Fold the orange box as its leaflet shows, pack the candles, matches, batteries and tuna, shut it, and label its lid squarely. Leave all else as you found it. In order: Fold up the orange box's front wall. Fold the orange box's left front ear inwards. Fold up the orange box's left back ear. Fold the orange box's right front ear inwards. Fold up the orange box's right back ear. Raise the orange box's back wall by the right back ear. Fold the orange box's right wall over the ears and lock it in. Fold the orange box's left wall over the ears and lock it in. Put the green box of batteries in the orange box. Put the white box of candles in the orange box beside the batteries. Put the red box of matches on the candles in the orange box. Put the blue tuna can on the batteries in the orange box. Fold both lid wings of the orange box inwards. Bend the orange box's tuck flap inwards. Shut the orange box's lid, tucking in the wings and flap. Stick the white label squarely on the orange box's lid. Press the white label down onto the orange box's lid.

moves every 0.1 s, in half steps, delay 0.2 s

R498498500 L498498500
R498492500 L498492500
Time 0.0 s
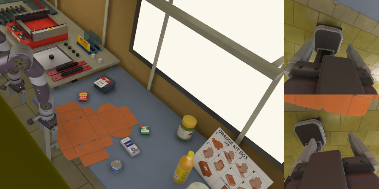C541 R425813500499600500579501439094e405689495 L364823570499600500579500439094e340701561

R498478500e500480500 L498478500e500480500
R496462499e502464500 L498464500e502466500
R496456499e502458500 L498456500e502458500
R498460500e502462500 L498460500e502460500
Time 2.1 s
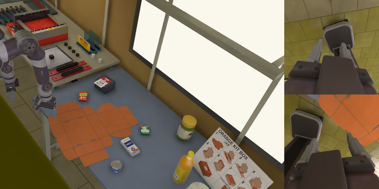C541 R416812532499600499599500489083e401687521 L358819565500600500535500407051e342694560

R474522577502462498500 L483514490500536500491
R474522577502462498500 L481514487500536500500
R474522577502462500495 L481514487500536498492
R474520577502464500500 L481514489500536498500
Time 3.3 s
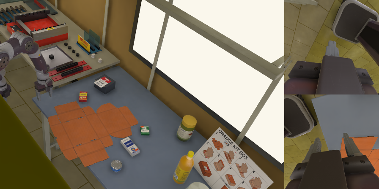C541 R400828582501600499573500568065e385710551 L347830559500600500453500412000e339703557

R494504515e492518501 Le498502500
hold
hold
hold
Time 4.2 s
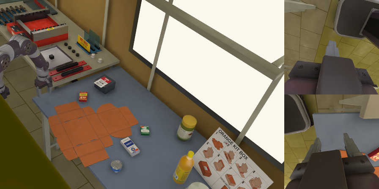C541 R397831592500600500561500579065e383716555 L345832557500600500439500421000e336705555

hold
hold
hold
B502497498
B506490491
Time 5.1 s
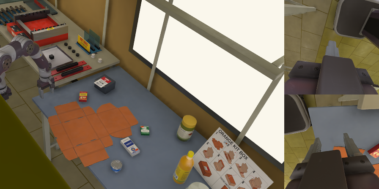C541 R404831589501600500564500577065e389716552 L350831556501600499437500423000e343705554

B528447452
B529445451
B529445451
R498498498 B527449454
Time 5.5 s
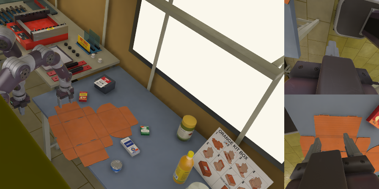C541 R438831572500600500573500568065e418716537 L381832546500600499427500432000e372705545

B525453457
B521461464
B517469472
B512480482
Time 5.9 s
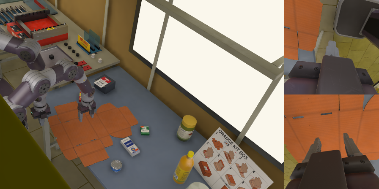C541 R472831547500600500582500557065e447715516 L412832529500600500418500443000e403705530

B506491491
hold
hold
hold
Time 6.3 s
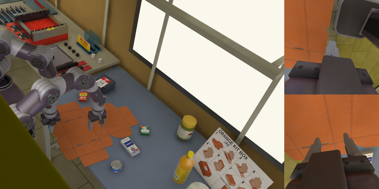C541 R486831535500600500586500552065e459715506 L425832521500600500415500448000e416705523

hold
hold
hold
hold
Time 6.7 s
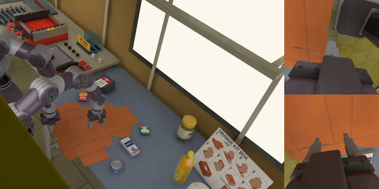C541 R485831536500600500586500552065e459716506 L424831522500600500415500448000e416705523

R493524495 L491524495
R489550492 L485550490
R493550495 L491548495
R498536498 L496534499
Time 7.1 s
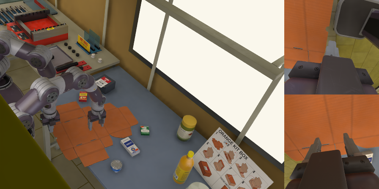C541 R485833535500600500586500552065e459717506 L423834521500600500415500448000e416707522

R498524500 L496522499
R498516500 L498514500
R498514498 L498512500
R500512500 L498510500
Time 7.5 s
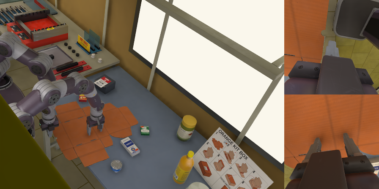C541 R484842535500600500586500552065e460725507 L422842521500600500415500448000e416715521

R500514498 Le473510503
L500502500
Le478502501
Le478502501
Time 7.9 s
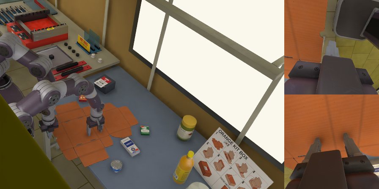C541 R484843535499600499586501552066e460727507 L422845521500600500415500448000e416718521

Le482500502
L500498500e486500500
Le482500502
Le482500502
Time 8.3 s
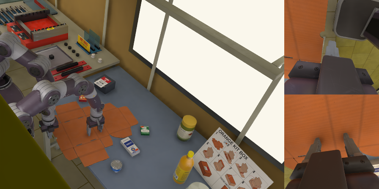C541 R484843535499600499586501552066e460727507 L422845520500600500415500448000e414718522

Re502510500 L502498500e486500502
R500520498 L513498508e499500508
R500524500 L524496513e512500514
R500526498 L522498513e519500511
L517498508e515498506
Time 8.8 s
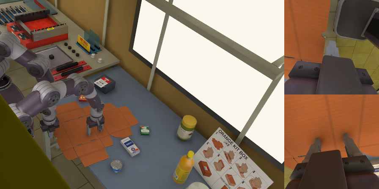C541 R484843535499600499586501552066e460727507 L424845522501600500415501448000e414718522

L511492508
R498526498500498498500 L513482508
L519470509
L523460509
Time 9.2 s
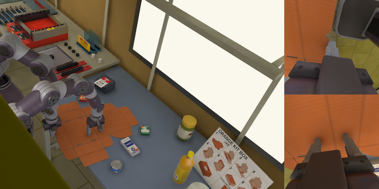C541 R484843535499600500586501551066e460727507 L425843523500600500415500448000e418717524

L530452514
L540444519
L553448527501498496500
L564456535
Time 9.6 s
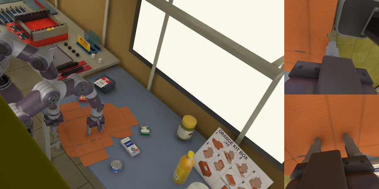C541 R484843535500600499586501551066e460727507 L428834525499600500414499448000e417710525

L573478540
L575502542
L565520539
L547526528
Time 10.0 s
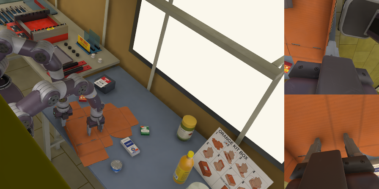C541 R484843535500600499586501551066e460727507 L441827532500600500415500448000e418704531

R498522498 L509508505
R498520498 L474484484
L450478469
L438484464
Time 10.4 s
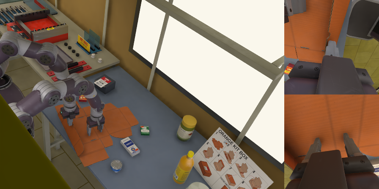C541 R484843535499600499586501551066e460727507 L447829536500600500415500448000e421708534

L438494478
L442504496
L445506503
L447508507
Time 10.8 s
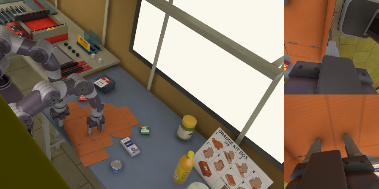C541 R484843535499600499586501551066e460727507 L434827530501600500415501448000e416702530

L454520528
L461534549
L464540558
L466540560
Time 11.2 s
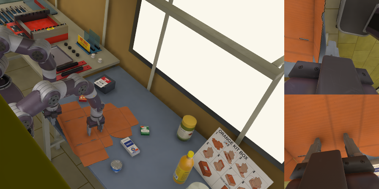C541 R484843535499600499586501551066e460727507 L423830535501600500415501448000e414703533

L466538560
L469536554
L481522534
hold
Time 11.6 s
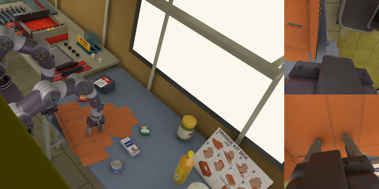C541 R484843535500600499586501551066e460727507 L415839547501600500415500448000e411712544

hold
hold
hold
hold
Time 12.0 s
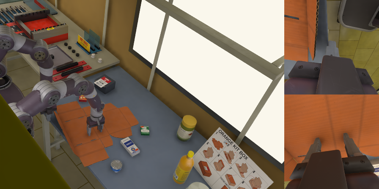C541 R484843535499600499586501551066e460727507 L413841550501600500415500448000e408714548

L504500503
L506500503
Le556496518
hold
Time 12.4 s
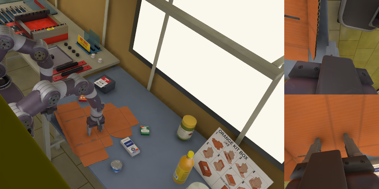C541 R484843535499600499586501551066e460727507 L414841550501600500415501448000e408714548

Le556496518
Le556496518
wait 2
L535500529500502502520
L564500553500502502540
L557500540500502500540
L545500514500500500540
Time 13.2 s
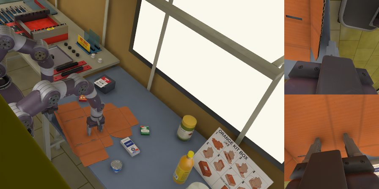C541 R484843535500600499586501551066e460727507 L417841553500600500415500448000e409715549

L545498484500500500540
L552498458500500500516
L553500432500500500500
L549500422
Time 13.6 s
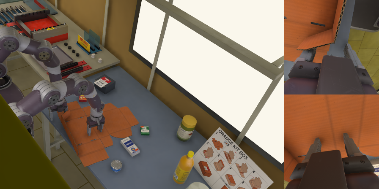C541 R484843535500600499586501551066e460727507 L428841556500600500414500449080e412716550

L529500447
L510500483
hold
L498500500498500500463
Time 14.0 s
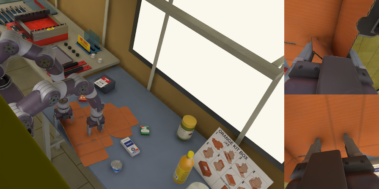C541 R484843535499600499586501551066e460727507 L437841543500600501414500448082e417717539

hold
hold
hold
L502502500500500500490
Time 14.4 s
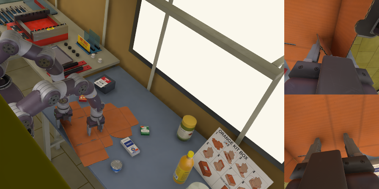C541 R484843535499600499586501551066e460727507 L437841543500600500414500448046e417717539

L502502500500500500490
L500500500500500500490
L500500500500500500490
L500500500500500500490
hold
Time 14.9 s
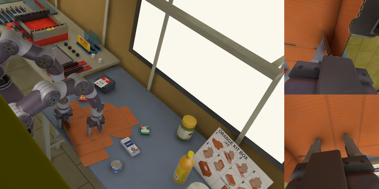C541 R484843535499600499586501551066e460727507 L437841543500600500414500448036e417717539

L500500500500500502490
L502500500500500502490
L502500500500500500490
L502500500500500500492
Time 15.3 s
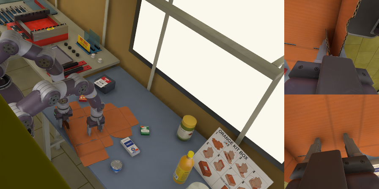C541 R484843535499600499586501551066e460727507 L437841543500600500414500448027e417717539

hold
hold
L500500500500500500523
hold
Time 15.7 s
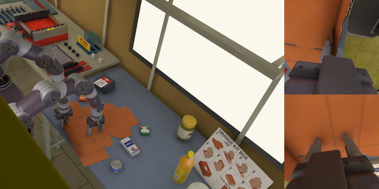C541 R484843535499600499586501551066e460727507 L438841543500600500414500448012e417717539

hold
hold
L502500502500500500497
hold
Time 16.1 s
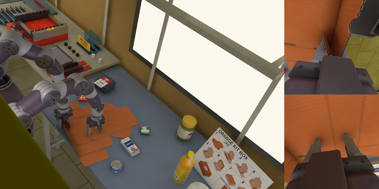C541 R484843535499600499586501551066e460727507 L437841542500600500414500448036e417717539

L500500500500500502540
L500500500500500502540
L500500500500500500521
hold
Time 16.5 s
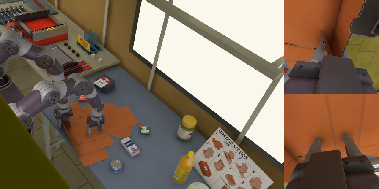C541 R484843535499600499586501551066e460727507 L437841543500600500414500448053e417717539

L497498506500500500506
L488492533
L476486561500500500480
L463482568
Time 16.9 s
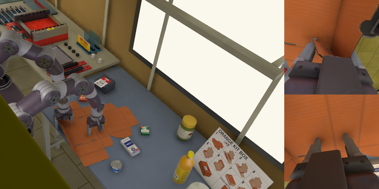C541 R484843535499600499586501551066e460727507 L437841543500600500414500448080e417717539

L462484561500498500481
L483490548500484502500
L509494540500470502484
L522496535502464500500
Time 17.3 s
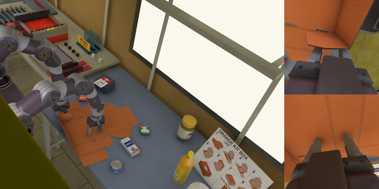C541 R485843535499600499586501551066e460727507 L430838556501600500415500448045e413713549

L524496533502464500486
L524496533500464500500
L524498531500464500493
L526498532500462500500
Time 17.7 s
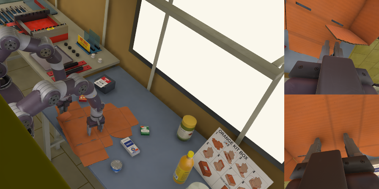C541 R485843535499600499586501551066e460727507 L434837564500600500430500428014e413714554

L526496532500464500495
L526498530500464500500
L526498530500464500500
L528496530500464500500
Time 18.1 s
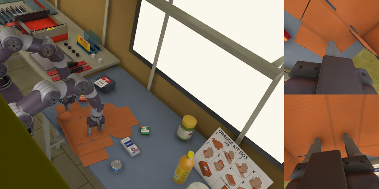C541 R485843535500600499586501551066e460727507 L439836571500600500453500412000e414715558

L529498528502464500500
L529498528502464500500
L529498528500464500500
L529498528500462500500
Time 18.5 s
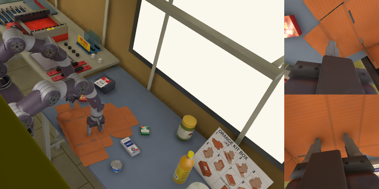C541 R485843535500600499586501551066e460727507 L445836578500600500480500402000e416718561

L529498528500462500500
L529498526500464498500
L529498526500466498500
L531498528500464500500
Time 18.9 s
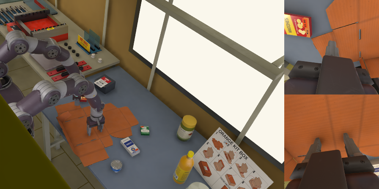C541 R485843535500600499586501551066e460727507 L451835584499600500509500400000e418721564

L529498528500464500500
L529504528500464500500
L527514526500466500500
L518532517502478498500
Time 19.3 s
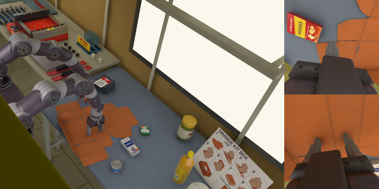C541 R485843535500600499586501551066e460727507 L458835590500600500536500407000e419725567

L507544505502492498500
L502536500
L500520500500500500500
L500508498e489520492
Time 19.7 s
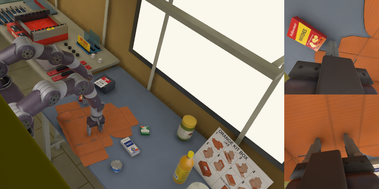C541 R485843535500600499586501551066e460727507 L462841594500600500551500414000e421734568

hold
hold
hold
L508506487
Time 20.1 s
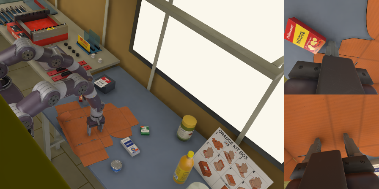C541 R485843535500600499586501551066e460727507 L462843594500600500552500414000e420738568

L517504476
L517502476
L510500483
L505492491
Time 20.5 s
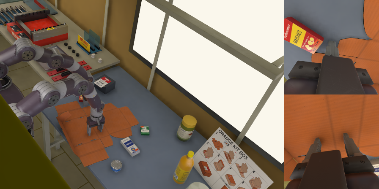C541 R485843535500600499586501551066e460727507 L463843592499600500552500414000e421738566

L503480490
R496520497502498498500 L506462487
L511450479
L519444466
